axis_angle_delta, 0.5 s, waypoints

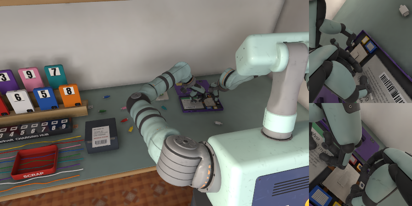R 576 -105 29, 0 0 -100, 99 -11 0, 18, tips 14 18 90, 14 60 91, 5 37 62. L 577 -27 17, 0 0 -100, 11 99 0, 2, tips 15 -29 90, 15 -51 91, 5 -36 63. Base. Camera -176 375 683, 75 -18 -63, -23 -97 1

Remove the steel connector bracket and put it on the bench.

right position: -0.1 1.3 -1.3; rotation: 0.06 0.11 -0.99 0.5; gripper: 1.8; thumb: 0.0 0.0 0.0; index: 0.0 0.0 0.0; middle: 0.0 0.0 0.0
left position: -0.1 0.1 -1.3; rotation: 0.25 0.07 -0.97 1.4; gripper: 0.3; thumb: 0.0 0.1 0.0; index: 0.0 -0.1 0.0; middle: 0.0 0.0 0.0
base: 0.0 0.0 0.0
